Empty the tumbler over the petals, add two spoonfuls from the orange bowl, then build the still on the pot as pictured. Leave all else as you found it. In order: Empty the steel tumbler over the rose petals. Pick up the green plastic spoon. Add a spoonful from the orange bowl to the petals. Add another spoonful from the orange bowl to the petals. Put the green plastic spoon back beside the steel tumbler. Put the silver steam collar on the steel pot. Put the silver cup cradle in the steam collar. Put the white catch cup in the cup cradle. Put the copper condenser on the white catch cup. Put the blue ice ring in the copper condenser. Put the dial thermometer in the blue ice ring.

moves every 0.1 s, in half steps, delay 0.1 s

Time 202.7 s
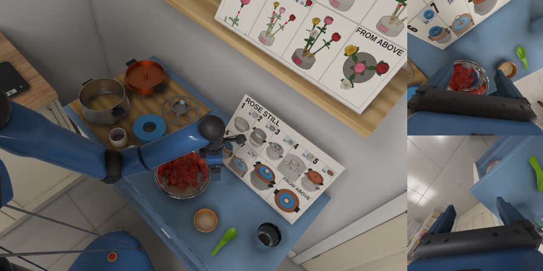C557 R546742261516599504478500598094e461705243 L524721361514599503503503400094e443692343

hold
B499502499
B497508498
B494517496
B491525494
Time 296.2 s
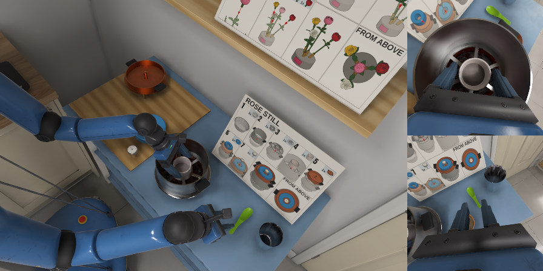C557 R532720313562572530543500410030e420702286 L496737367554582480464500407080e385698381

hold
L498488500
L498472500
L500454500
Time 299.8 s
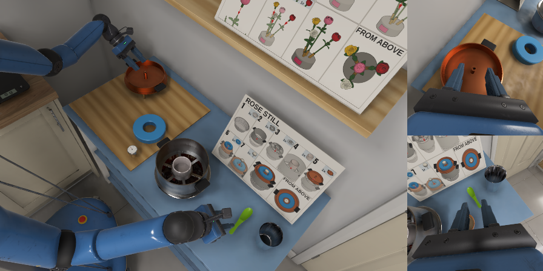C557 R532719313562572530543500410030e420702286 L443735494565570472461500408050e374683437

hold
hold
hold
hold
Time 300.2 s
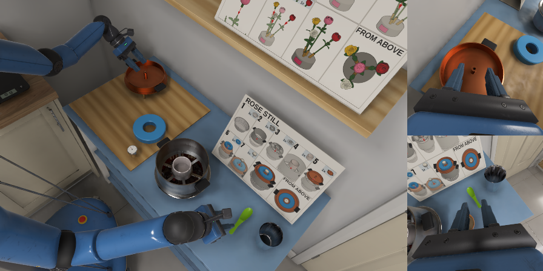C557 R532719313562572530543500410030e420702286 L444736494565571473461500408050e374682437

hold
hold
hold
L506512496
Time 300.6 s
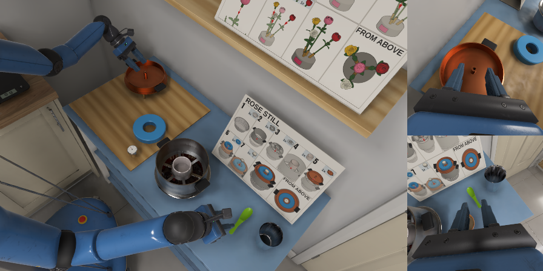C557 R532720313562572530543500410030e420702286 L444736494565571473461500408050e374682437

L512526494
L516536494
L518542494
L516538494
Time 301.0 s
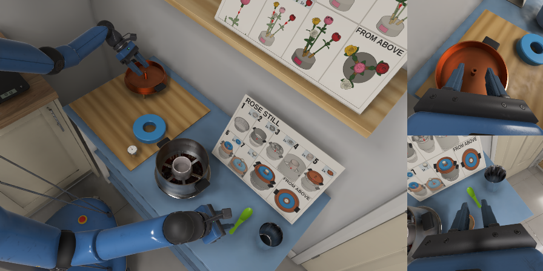C557 R532719313562572530543500410030e420702286 L446742493565571472461500408050e376681438

L512530494
L506518496
L502508500
L500502500
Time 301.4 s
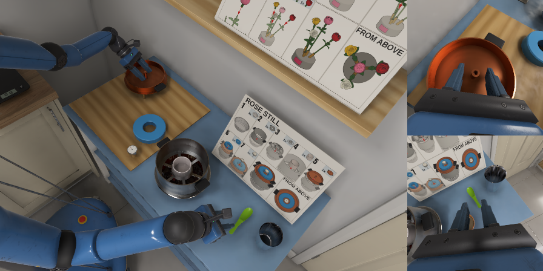C557 R532720313562572530543500410030e420702286 L449748492565571473461500408050e378678440

hold
L500502498
hold
L500498500502500500460
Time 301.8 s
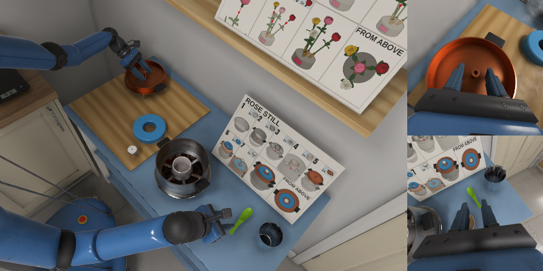C557 R532719313562572530543500410030e420702286 L449748491565571473461500408050e379678440

L500498500502500500460
L500500500500500500460
L500500500500500500460
L500498500500500500469
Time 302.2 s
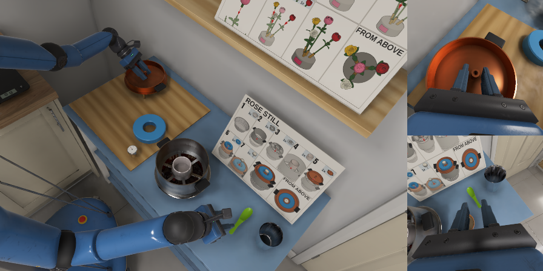C557 R532719313562572530543500410030e420702286 L449748491565571473461500408024e379678440

hold
hold
hold
hold
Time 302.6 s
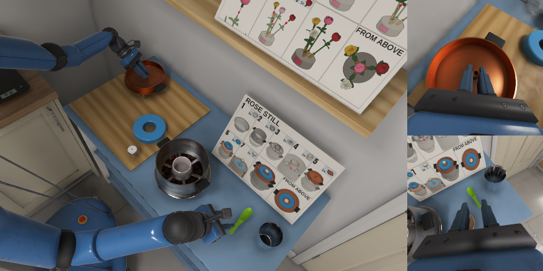C557 R532719313562572530543500410030e420702286 L449748491565571473461500408016e379678440

hold
hold
hold
hold
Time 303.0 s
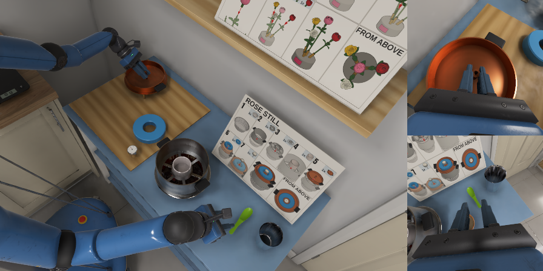C557 R532719313562572530543500410030e420702286 L449748491565571473461500408016e379678440

hold
L498486500
L500470498
L506452488
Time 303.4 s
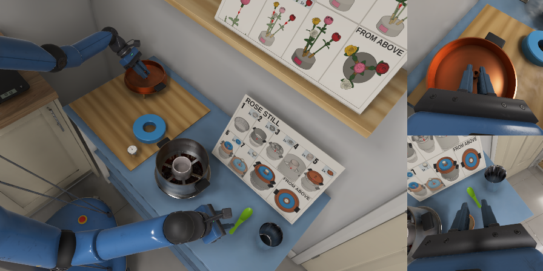C557 R532720313562572530543500410030e420702286 L449748491565571473461500408016e378679439

L510440470
L520448444
L531460420
L535468406
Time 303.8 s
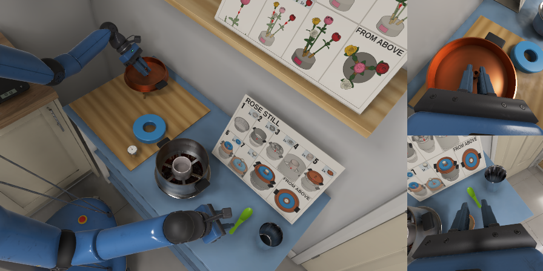C557 R532719313562572530543500410030e420702287 L452736483565571473462500408016e376687430

L537468402500498498500
L539468404
L537466404
L537466404
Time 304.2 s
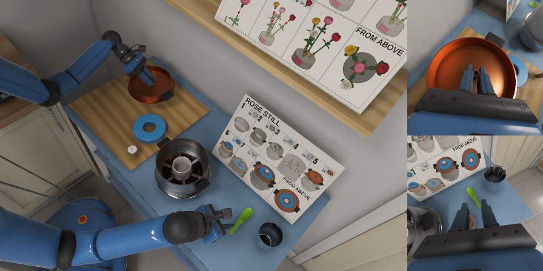C557 R532720313562572530543500410030e420702286 L461730461565571474463501407016e375696414

L537466402
L537466404
L537468404
L537468404
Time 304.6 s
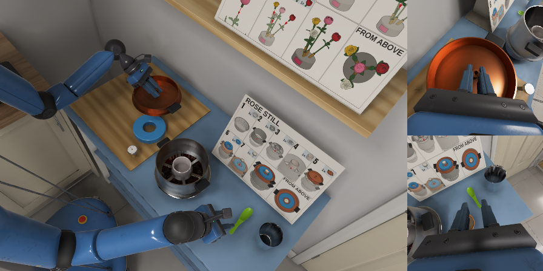C557 R532720313562572530543500410030e420702287 L469723440566571474463501407016e373700403

L537466404
L537466402
L537466402
L535466404
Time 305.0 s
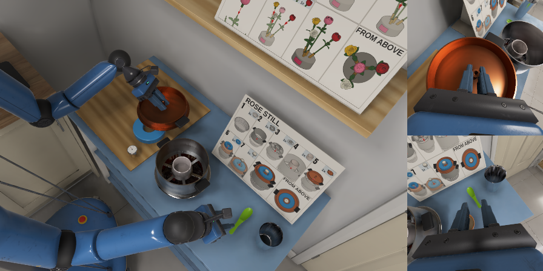C557 R532720313562572530543500410030e420702286 L478716418566571474463501407016e374701396

L535466404
L537466404
L537468404500498500500
L537468404
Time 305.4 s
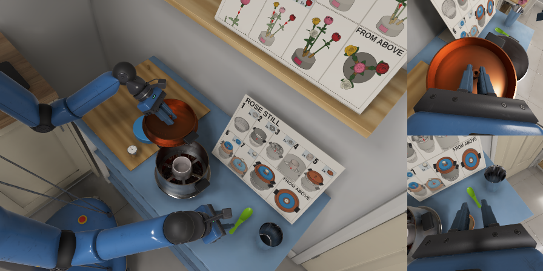C557 R532720313562572530543500410030e420702286 L486710397565571475463501407016e377701391

L535474402
L535484402
L535494408
L527504430
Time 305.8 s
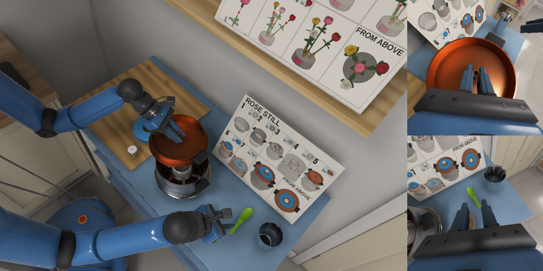C557 R532720313562572530543500410030e420702286 L495706375566571475464501407016e384699385

L514512458
L504512482
L500508496
hold
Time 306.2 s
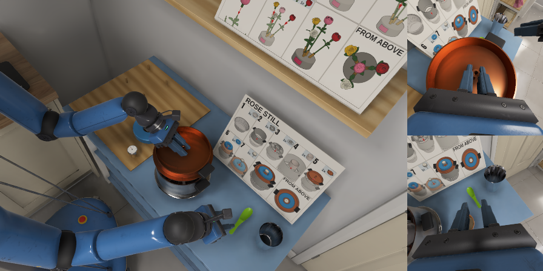C557 R532720313562572530543500410030e420702286 L498708367566571475464501407016e386698381

hold
hold
hold
L498498500
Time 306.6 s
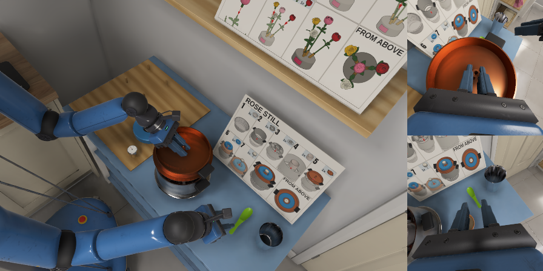C557 R532720313562572530543500410030e420702286 L498709367566571475464501407016e386698381

hold
hold
hold
hold
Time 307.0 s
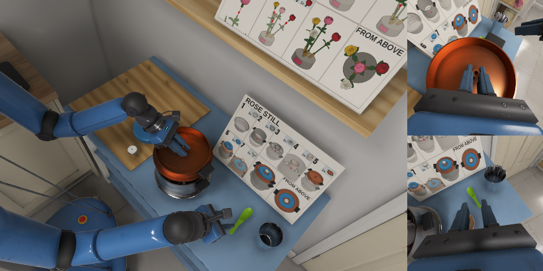C557 R532720313562572530543500410030e420702286 L498709367566571475464501407016e386698381

L498508500500500498500
L496520500
L494534500
L496540500498500500500
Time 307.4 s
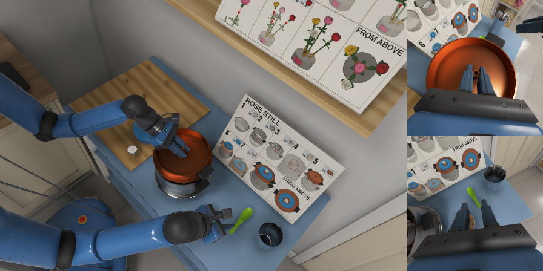C557 R532720313562572530543500410030e420702286 L498712367566571475464501407016e384699381

L498534500
L498522500
L498510500
L498506500
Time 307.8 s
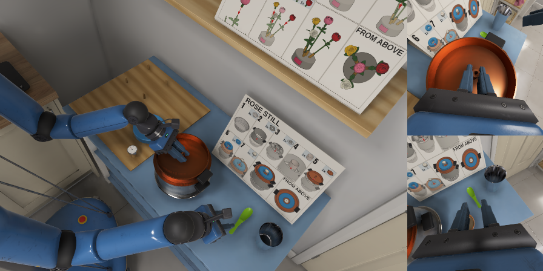C557 R532720313562572530543500410030e420702286 L497720367566571474464500407016e382700382

L498502500
L498502500500500498524
hold
hold
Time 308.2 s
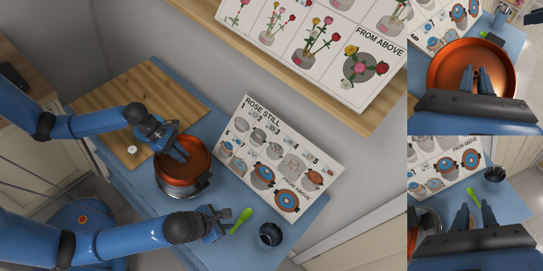C557 R532719313562572530543500410030e420702286 L497720367566570474464500407016e381700382

hold
L500500500500500500500
hold
hold
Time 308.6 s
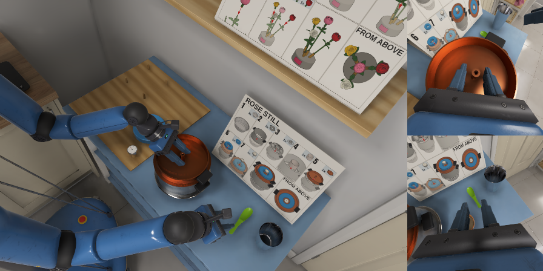C557 R532720313562572530543500410030e420702286 L497721367566570474464500407040e381700382

hold
hold
hold
hold
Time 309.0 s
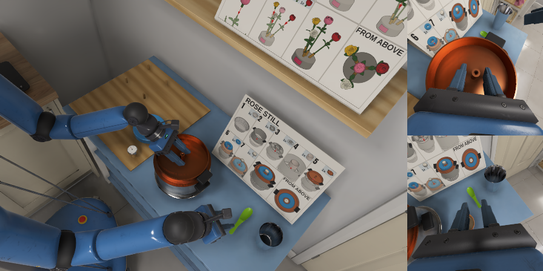C557 R532720313562572530543500410030e420702286 L497721367566570474464500407040e381700382

L500488500
L498474500
L498456502
L494442506500498502500
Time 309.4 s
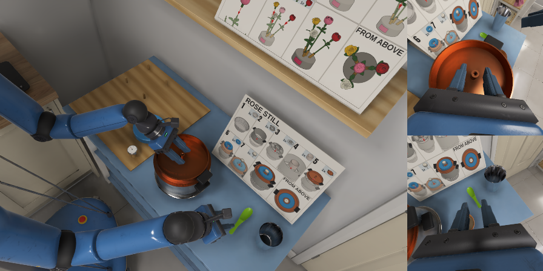C557 R532720313562572530543500410030e420702286 L497717367566570474464500407040e382700382

L480440522500494504500
L466448540502492506526
L453464558502490508500
L443482569502486510500
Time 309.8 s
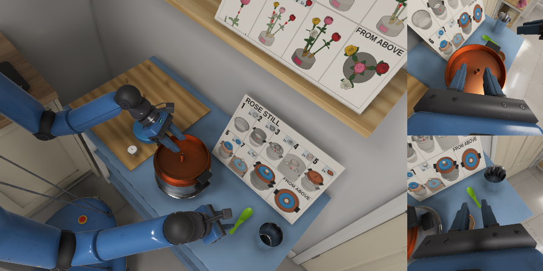C557 R532720313562572530543500410030e420702286 L492704373565573478468500405040e383699383

L437508573502484512500
L437526573502484512500
L437536575502486510500
L439542573502486510500
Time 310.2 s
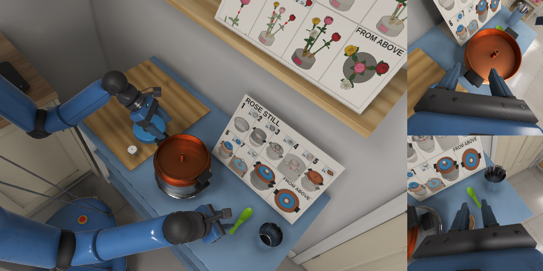C557 R532719313562572530543500410030e420702286 L478707389561578486479499402066e376702385

L445554564502484512500
L451566556502484512500
L460578548502486512500
L466586540504486510500
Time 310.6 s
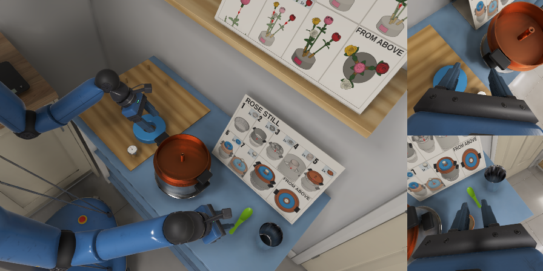C557 R532719313562572530543500410030e420702286 L467720403556583494490499400066e366704386

L468588536504484510500
L472586532502486510500
L480574524502490506500
L488558514502494504500
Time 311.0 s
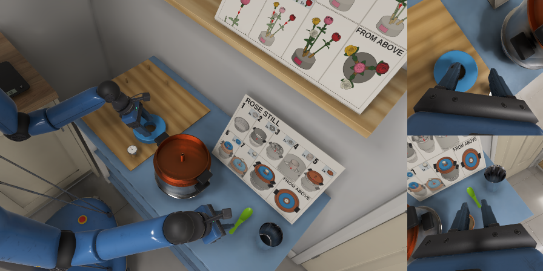C557 R532719313562572530543500410030e420702286 L461737410550587500500500400066e358705384

L494540506
L498524502
L498510500
L498502498
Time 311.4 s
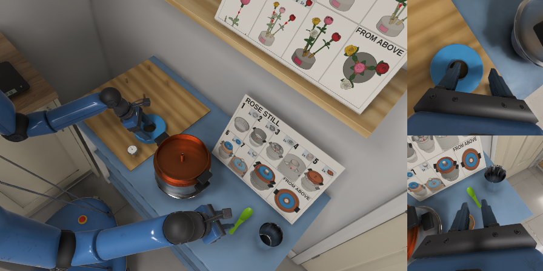C557 R532720313562572530543500410030e420702286 L459747412548588502503500400066e356705383

hold
hold
hold
hold
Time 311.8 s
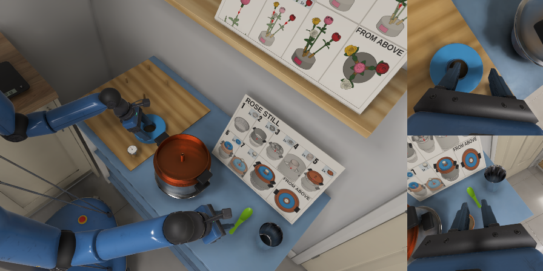C557 R532719313562572530543500410030e420702286 L459747412548587502502501400066e356705383

hold
L500500500
hold
L500506500
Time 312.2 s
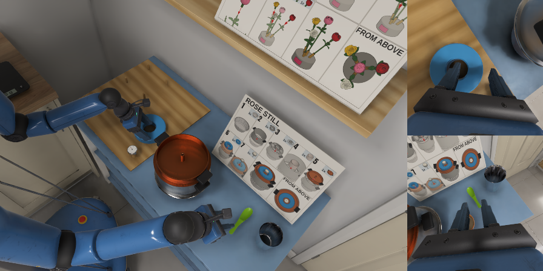C557 R532720313562572530543500410030e420702286 L459747412548587502502501400066e356705383

L502522500
L502536500498500500500
L502542500
L500538500
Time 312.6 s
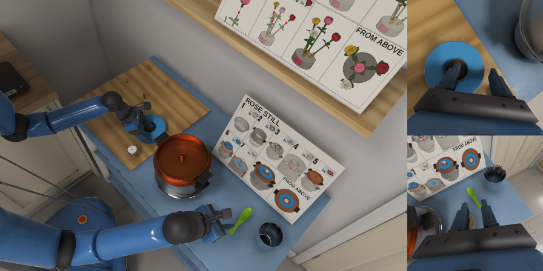C557 R532719313562572530543500410030e420702286 L459753412548588501502500400066e356705383

L500524500
L500510500
hold
L498500500
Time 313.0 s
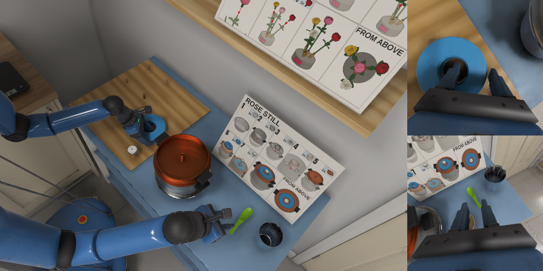C557 R532719313562572530543500410030e420702286 L460758412548588501502500400066e356705383

L498500500500500500460
L500500500500500500460
L500500500500500500460
hold
